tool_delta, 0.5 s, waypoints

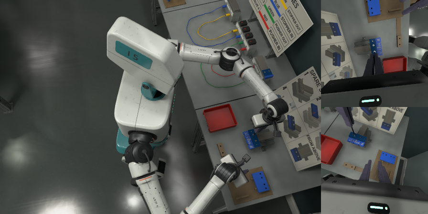R 340 1293 259, 49 84 24, 44 -1 -90, 24. L 423 1273 433, -1 100 0, -97 -1 -23, 4. Base. Camera 1432, -2 92 40, 100 3 0

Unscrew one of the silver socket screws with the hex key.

L500499499500500622496 B500500500
